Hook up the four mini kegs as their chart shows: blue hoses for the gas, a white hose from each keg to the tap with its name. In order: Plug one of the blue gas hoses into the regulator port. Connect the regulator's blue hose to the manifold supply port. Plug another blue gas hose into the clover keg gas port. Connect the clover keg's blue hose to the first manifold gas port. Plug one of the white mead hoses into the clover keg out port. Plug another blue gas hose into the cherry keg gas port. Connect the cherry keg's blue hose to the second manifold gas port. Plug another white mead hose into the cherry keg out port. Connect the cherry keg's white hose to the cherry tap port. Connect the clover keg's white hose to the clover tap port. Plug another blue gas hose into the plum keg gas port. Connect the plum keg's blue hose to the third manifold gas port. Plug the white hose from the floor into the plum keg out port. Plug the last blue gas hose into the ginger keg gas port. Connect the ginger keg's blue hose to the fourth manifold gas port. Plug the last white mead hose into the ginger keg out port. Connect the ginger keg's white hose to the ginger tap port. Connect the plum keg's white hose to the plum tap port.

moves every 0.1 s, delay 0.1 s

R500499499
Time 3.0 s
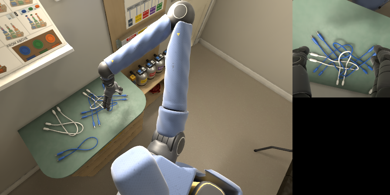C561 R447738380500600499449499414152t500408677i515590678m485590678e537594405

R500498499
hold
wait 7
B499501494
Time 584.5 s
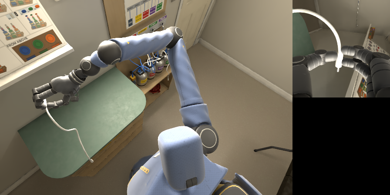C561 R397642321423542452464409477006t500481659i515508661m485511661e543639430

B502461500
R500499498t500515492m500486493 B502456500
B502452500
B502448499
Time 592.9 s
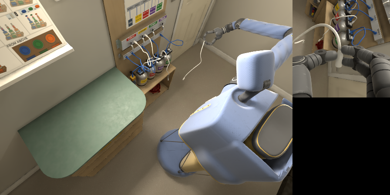C561 R659756565422563495450444566007t500480660i515508661m485511662e758655464

R502537512497518491500
R494530506495519500500
R487522500494519509500
R480514495494518517500
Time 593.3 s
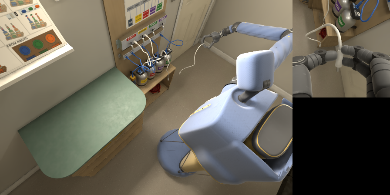C561 R659771571428569509464453581007t500480660i515508661m485511662e758659465

R473509490494517523500
R465507484493516527500
R457507480491515530500
R451508479490513532500
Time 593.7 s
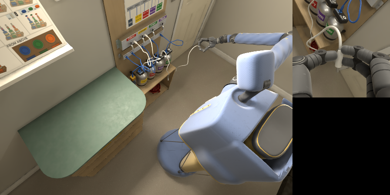C561 R647775567414546520498458591007t500481660i515508661m485511662e759666465

R448507481489511533500
R447506484490508531500
R448505488491506527500
R449503494493503520500
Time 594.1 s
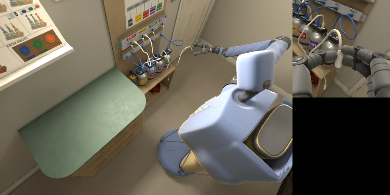C561 R627778560405513527524479595007t500481660i515508661m485511662e752686473

R451501498495500514500
R454499503497498509500
R457500506497498505500
R460499510498498503500
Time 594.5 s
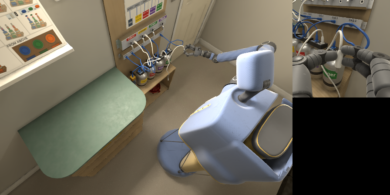C561 R608779560404499526526491596006t500481660i515509661m485511661e743700478

R463498512499498503500
R466499513
R467498513
R470497512
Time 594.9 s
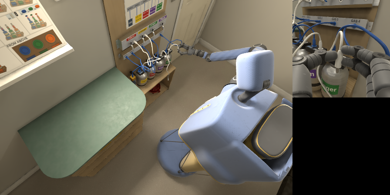C561 R594780564403497524524493597006t500481660i515509661m485510661e737708481

R472498509
R476497508
R479498507
R483498506
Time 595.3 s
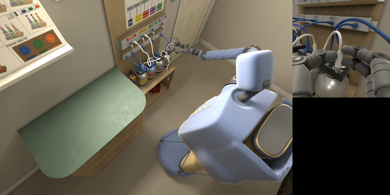C561 R581779569403497524524493597006t500481660i515509661m485510661e729714485

R485498505
R488497504
R490498502
R493498501
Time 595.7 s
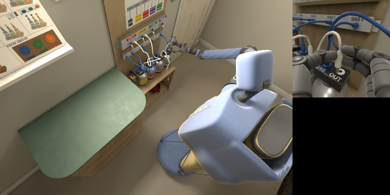C561 R575779571403497524524493597007t500481660i515508661m485511662e726717486

R496498501e493503504
R498498500
hold
hold
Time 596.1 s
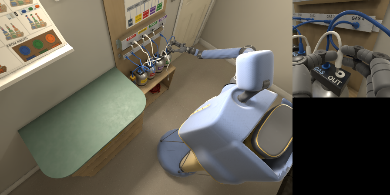C561 R574779572403497524524493597007t500481660i515508661m485511662e725716487

hold
hold
hold
hold
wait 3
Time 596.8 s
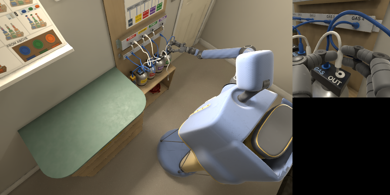C561 R574779572403497524524493597007t500481660i515508661m485511662e725716487

hold
hold
hold
hold
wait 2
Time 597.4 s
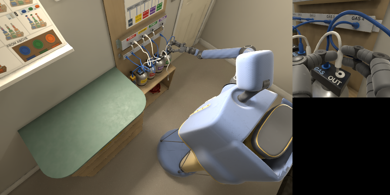C561 R574779572403497524524493597007t500481660i515508661m485511662e725716487

hold
hold
hold
hold
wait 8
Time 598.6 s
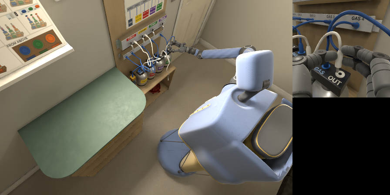C561 R574779572403497524524493597007t500481659i515509661m485511662e725716487

hold
hold
hold
hold
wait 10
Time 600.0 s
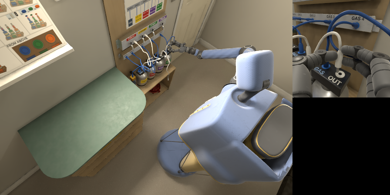C561 R574779572403497524524493597007t500481659i515509661m485511662e725716487

hold
hold
hold
hold
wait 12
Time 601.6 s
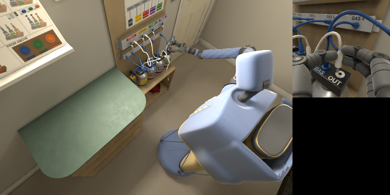C561 R574779572403497524524493597006t500481659i515509661m485511662e725716487

hold
hold
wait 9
R499498499500500501500
R499500501501500503500
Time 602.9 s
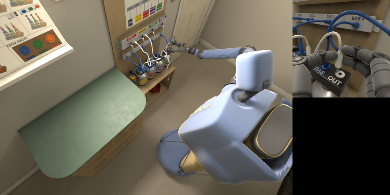C561 R574779572403497524524493597006t500481659i515509661m485511662e725716487

R499501502502500505500
R498502502502500506500
R498501502503500507500
R499502503503501507500
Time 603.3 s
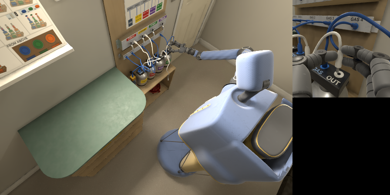C561 R574781573403490523524493597006t500481659i515509661m485511662e721723487

R498502501502500506500
R499502500
R499502499
R500502499
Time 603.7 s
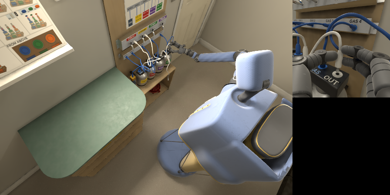C561 R574782574404483523524492597006t500481659i515509661m485511662e718728487

R499502499
R500502499
R500503499
R499503499
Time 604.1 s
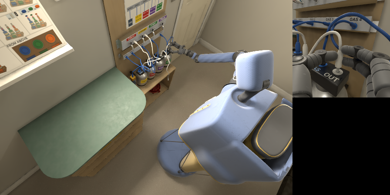C561 R574784574404483523525492597006t500481659i515509661m485512662e717729486

R499503499
hold
R500498499
hold
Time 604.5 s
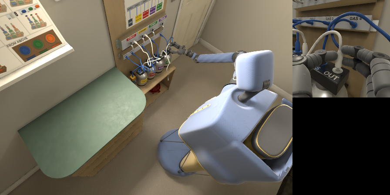C561 R574784574404483523525492597006t500481659i515509661m485512662e717730486

hold
hold
hold
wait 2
R500499498
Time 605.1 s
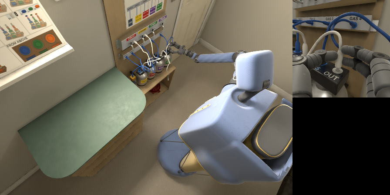C561 R574784574404483523525492597006t500481659i515509661m485512662e717730486

R500501498
hold
R499502499
R499503499
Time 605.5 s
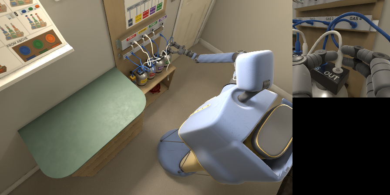C561 R574784574404483523525492597007t500481659i515509661m485512662e717730486

R500504499
hold
hold
R499500498
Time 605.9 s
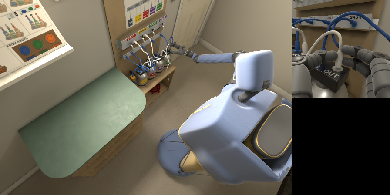C561 R574785574404483523525492597006t500481659i515509661m485511662e716731486

hold
R499499498
R499498498t500510495i500492495m500490494
Rt500506497i500497497m500495496
Rt500501498i500505498m500503497
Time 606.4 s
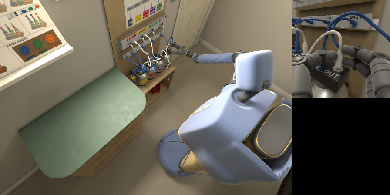C561 R574785574404483523525492597007t500481659i515509661m485512662e717731486

Rt500498500i500510499m500507498
Ri500510499m500507498
Rt500498500i500509500m500506499
Rt500498500i500506500m500504499
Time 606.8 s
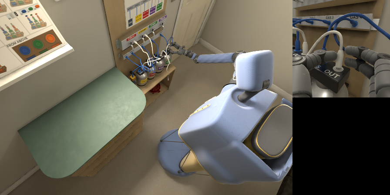C561 R574785574404483523525493597018t500479659i515519660m485519660e717731486

Ri500504500m500502500
Ri500501500m500499500
Ri500498500
Rt500501500
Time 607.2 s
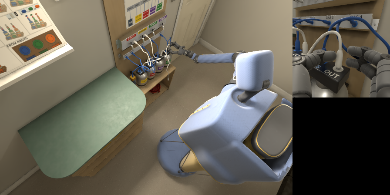C561 R574785574404483523525492597021t500478659i515522660m485521660e717731486

hold
hold
Rm500500501
Rt500501500
R501497500
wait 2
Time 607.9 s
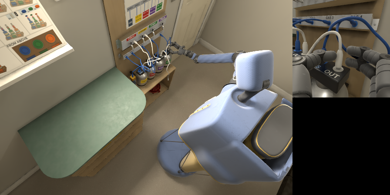C561 R574785574404483523525492597019t500479659i515520660m485520660e717730486

hold
R498497498497500496500
R497496498494500492500
R497496497492500490500
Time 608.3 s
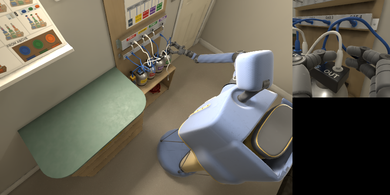C561 R573785574404485524525494597019t500479659i515520660m485520660e717729486

R497496497492500490500
R498497497495500493500
hold
hold
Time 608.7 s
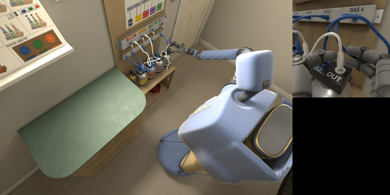C561 R572785573403499525525500597018t500479659i515520660m485520660e722720487

Rt500504500i500496501m500495500
R500498499t500505500
Ri500495500m500494500
Rt500498499i500494499m500499499
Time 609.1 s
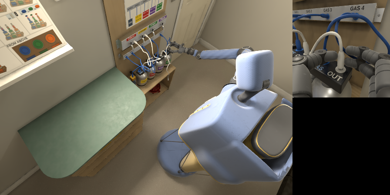C561 R572785574403500524524500597013t500482659i515517661m485517661e722720487

Ri500494499
Ri500494500
Ri500495500
Ri500494500
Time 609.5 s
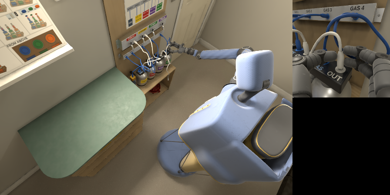C561 R572785574403500524524500597012t500479658i515512661m485517660e722720487

Ri500494499
Rt500504499i500497498m500498499
Rt500511495i500492494m500492496
Rt500517491i500487491m500487494
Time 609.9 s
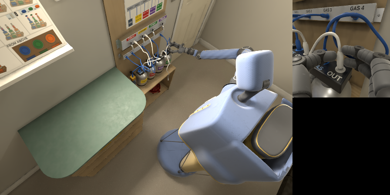C561 R572785574403500524524500597010t500480658i515509661m485516660e722720487

Rt500518490i500485491m500486493
hold
Rm500486493
hold
